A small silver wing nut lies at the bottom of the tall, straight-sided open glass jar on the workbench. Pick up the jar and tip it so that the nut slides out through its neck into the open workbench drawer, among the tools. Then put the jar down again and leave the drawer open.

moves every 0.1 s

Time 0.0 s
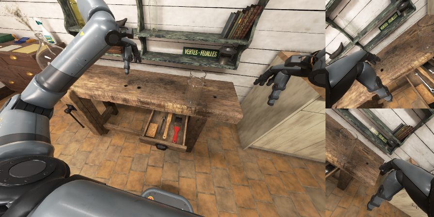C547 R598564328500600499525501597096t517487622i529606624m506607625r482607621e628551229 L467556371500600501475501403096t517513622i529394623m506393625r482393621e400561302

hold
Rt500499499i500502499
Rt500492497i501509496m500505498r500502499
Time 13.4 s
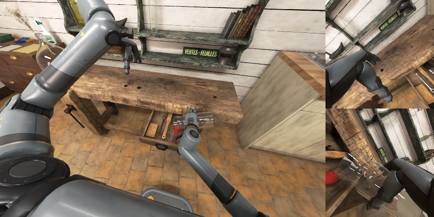C547 R547639348543579543494454589096t518486621i529604624m506595625r483596622e576618231 L468557371500600501475501403096t517513622i529394623m506393625r482393621e400561302

Ri500476504
Rt495519502i500476504
Ri500476504
Ri500476505m500484499
R500494500500500501500i500476505
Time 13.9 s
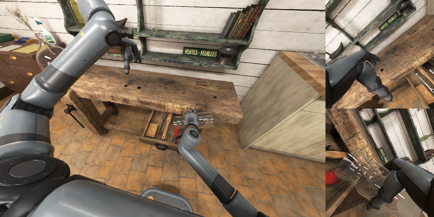C547 R547639348543579543494454589096t517486621i529604624m506595625r483596622e576618231 L468557371500600501475501403096t517513622i529394623m506393625r482393621e400561302

R500488501501500505500i500477504r500494501
R501481503502500509500i500478504r500494501
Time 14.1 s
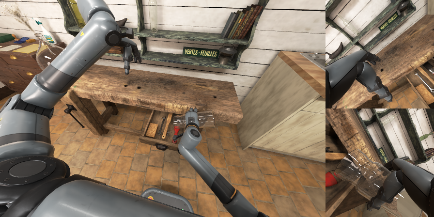C547 R547637349540580544496454588096t517487621i529603625m506596626r483597622e576618231 L468557371500600501475501403096t517513622i529394623m506393625r482393621e400561302

R501476504503500512500i500478504m500482498r500494501
R500472505503500515500t496518502i500479504r500494501
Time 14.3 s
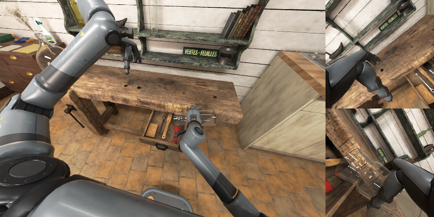C547 R547632350532583546501451587095t517488622i529603625m506596626r483597622e576618230 L468557371500600501475501403096t517513622i529394623m506393625r482393621e400561302

R501471506503500517500i500479504r500494501e502499502
R502471507504500517500i500478504e503499503
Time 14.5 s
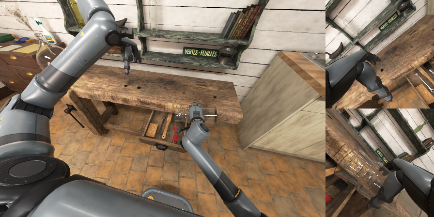C547 R547626352521585548507450586095t517488622i529603624m506596626r483597622e576618231 L468557371500600501475501403096t517513622i529394623m506393625r482393621e400561302

R502472508504500517500i500478504r500495501
R501473508503499517500i500478504
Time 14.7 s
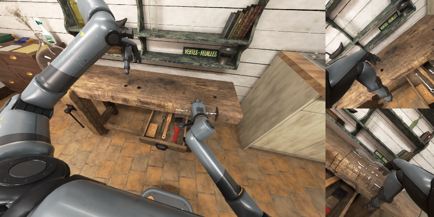C547 R547621354509586551514449585095t517488622i529603625m506596626r483597622e576618231 L468557371500600501475501403096t517513622i529394623m506393625r482393621e400561302

R502474508503500517500i500479504
R502477508504500517500i500479504
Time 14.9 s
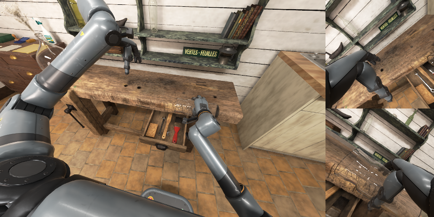C547 R547615356497585553521449583095t517488622i529603625m506597626r483598622e575618233 L468557371500600501475501403096t517513622i529394623m506393625r482393621e400561302

R502478508504500517500i500479504
R503479509503500518500i500478504
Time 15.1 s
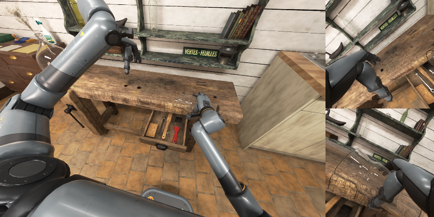C547 R547611358486582555528450582095t516488622i529603624m506597626r483598622e574618233 L468557371500600501475501403096t517513622i529394623m506393625r482393621e400561302

R503481510503501517500i500477504
R503483510504501517500t498518502i500478504
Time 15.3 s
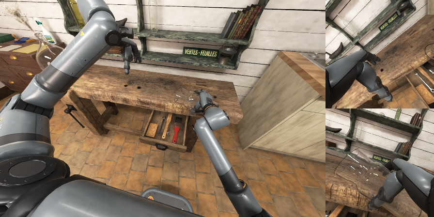C547 R548607360475578557535452581095t516488622i529602625m506597626r483598622e573618235 L468557371500600501475501403096t517513622i529394623m506393625r482393621e400561302

R502484510504500517500i500479504r500495501e497500506
R503485511504500518500i500479504e499499507
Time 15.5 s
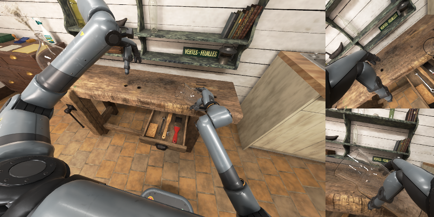C547 R548604363465572560542455579095t516488622i529603625m506597626r483598623e572618236 L468557371500600501475501403096t517513622i529394623m506393625r482393621e400560302

R503487512503501518500i500478504r500495501e504497507
R503490512503501517500i500477504e505497506
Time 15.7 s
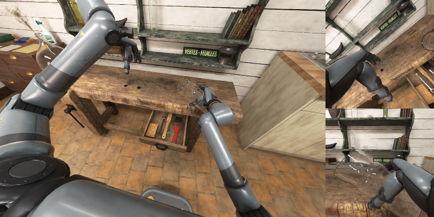C547 R548601366455565562548460578095t516488622i529603624m506597626r483598623e573618238 L468557371500600501475501403096t517513622i529394623m506393625r482393621e400560302

R503492512504500517500i500477504r500496501e499499506
R503495513503500518500t499518502i500478504e499499505
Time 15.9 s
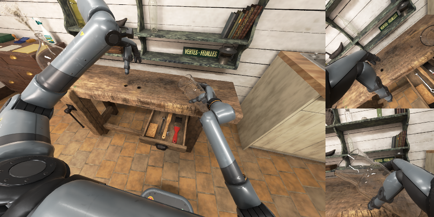C547 R549599369447556563553464577095t516488622i529602625m506597625r483598623e573618239 L468557371500600501475501403096t517513622i529394623m506393625r482393621e400560302

R503496513503501518500i500479504r500495501e502497506
R503498513503501517500i500479504r500495501e503497506
